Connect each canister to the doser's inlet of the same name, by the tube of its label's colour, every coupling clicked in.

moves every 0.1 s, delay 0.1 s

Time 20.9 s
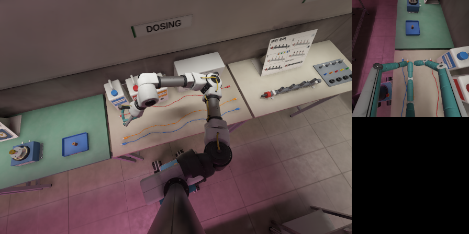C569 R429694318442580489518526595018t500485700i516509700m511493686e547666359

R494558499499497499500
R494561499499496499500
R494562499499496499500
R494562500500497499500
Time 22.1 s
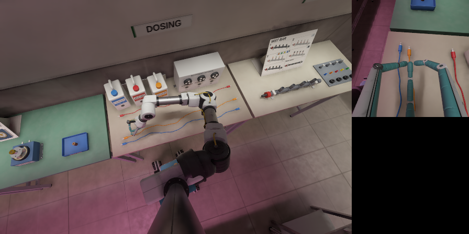C569 R422751317447583480508528596018t500485700i516509700m511493686e547695350

hold
hold
hold
R494502496
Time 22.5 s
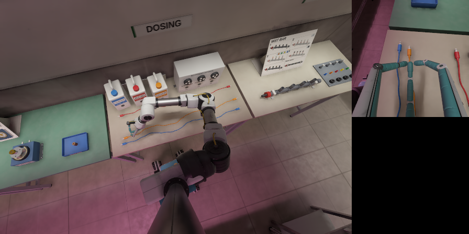C569 R421754317447583480508528596018t500485700i516509700m511493686e546696349

R488505493
R481510489500499500500
R477514487
R480518488
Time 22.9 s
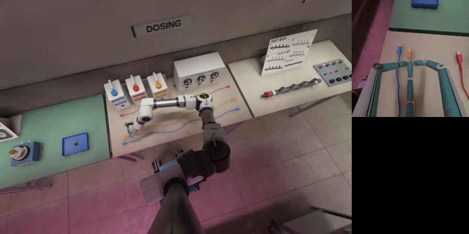C569 R417756315448583480508528596018t500485700i516509700m511493686e543697349

R485520491
R491521494500500500500
R495521497
R497519498
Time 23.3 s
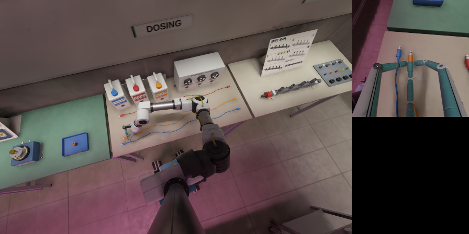C569 R413763312448583480507528596018t500485700i516509700m511493686e537701347

R499515498
R499509498
hold
hold
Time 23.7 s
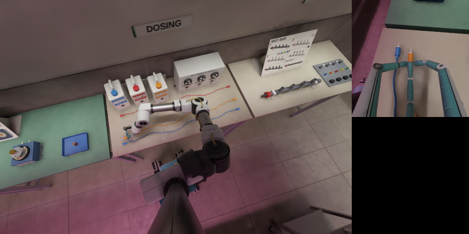C569 R412767312447582479507528596018t500485699i516509700m511493686e537703345

R500501499i499500500
R500500499t500499500
R500499499i498499499
R500498499
hold
Ri500501500
Rt500501500
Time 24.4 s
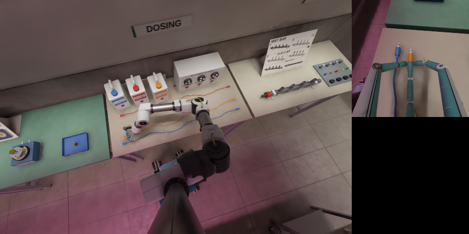C569 R412767312448583480507528596018t500484699i514508699m511493686e537703345

Ri501501501
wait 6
Rt500506501i492495499
hold
Rt500507500i492495499
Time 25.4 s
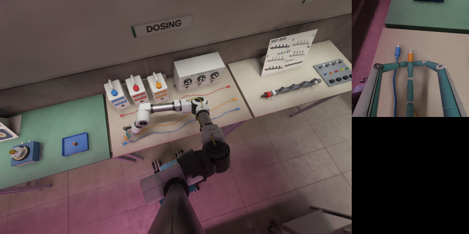C569 R412767312448583480507528596013t500488700i511507699m511493686e537703345

R500500500t500509498i492495498
Rt500511497i491494498
Rt500512497i491493497
Rt500513496i490492496
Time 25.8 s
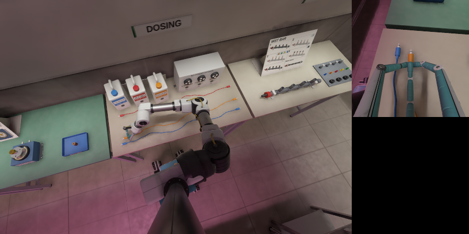C569 R412767312447583479507528596008t500491700i508506700m511493686e537703346

Rt500513495i489490495
Ri490489495
Ri491487495
Rt500513495i491486495
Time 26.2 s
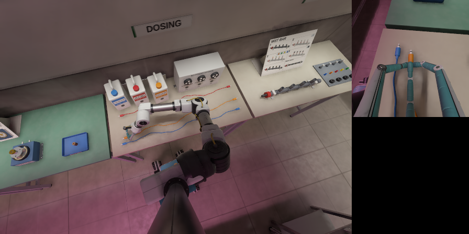C569 R412767313447583480507528596008t500493700i508506700m511493686e537703346

Ri492485495
hold
hold
R500497499
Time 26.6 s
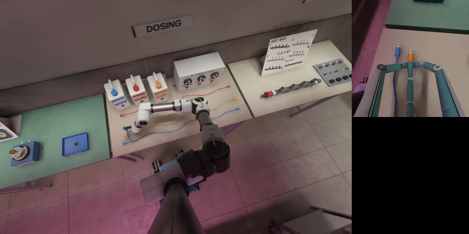C569 R412767313447583480507528596008t500492700i508506700m511493686e537703346

R500491499500501499500
R500479498500505500500
R501466498500509500500
R507453500500515500500
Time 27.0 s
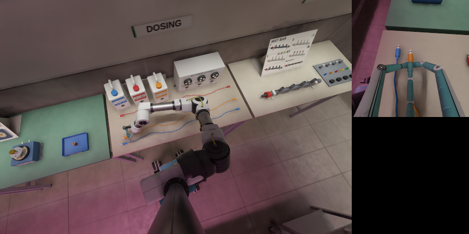C569 R412763312447583481510528595008t500493700i508506700m511493686e537702346

R514447505500520500500
R528452513500523500500
R541462521500525500500
R550472526500525499500
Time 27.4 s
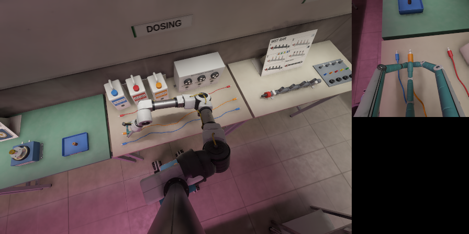C569 R418747316444583493531528591008t500493700i508506700m511493686e541696350

R554477528500525499500
R555482529500524499500
R555486530501524499500
R555490531501525500500
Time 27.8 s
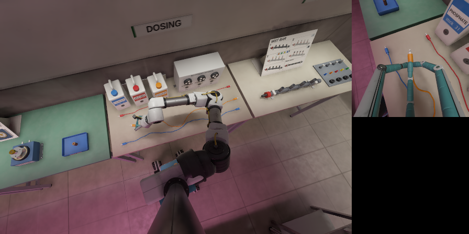C569 R436740327445583509555528579008t500493700i508506700m511493686e556692350

R555494531500525500500
R555499531500525500500
R556502531500525499500
R555507530500525499500
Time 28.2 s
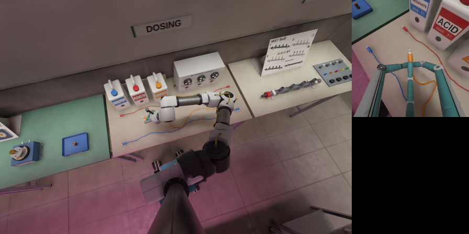C569 R454738339449583524575529560008t500493700i509506700m511493686e573689347

R554510531500525499500
R553515530500525499500
R551517531501525500500
R546522533501525499500
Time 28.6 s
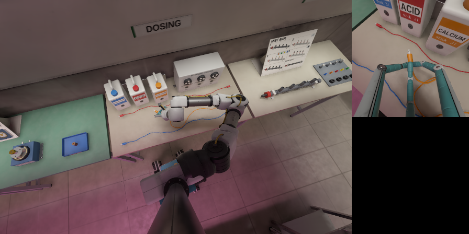C569 R473742350458583537589528536008t500493700i509506700m511493686e588686341

R538524535501524499500
R521523533500521499500
R506519529500516500500e493506501
R497511519500510500500
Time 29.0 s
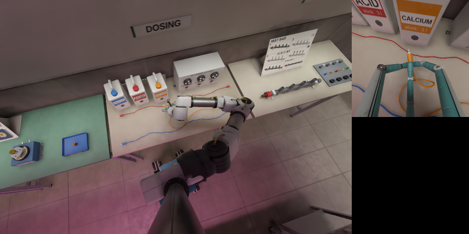C569 R485750363470583547595528512008t500493700i509506700m511493686e595686336

hold
hold
hold
hold
